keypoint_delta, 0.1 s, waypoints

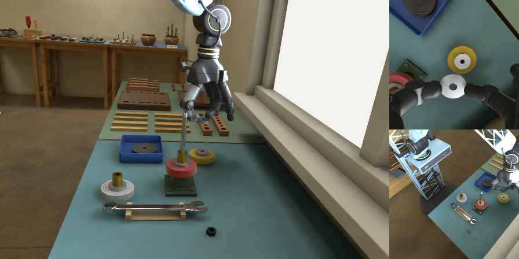R 47 293 902, 0 100 0, 68 0 73, 32, tips 0 -30 159, 30 97 176, 0 25 160, -30 98 175. Camera 441, 3 34 94, 100 -8 0

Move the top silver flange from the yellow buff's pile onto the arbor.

R481430430508500511488500490t500509496i500500500m500485494r500498501
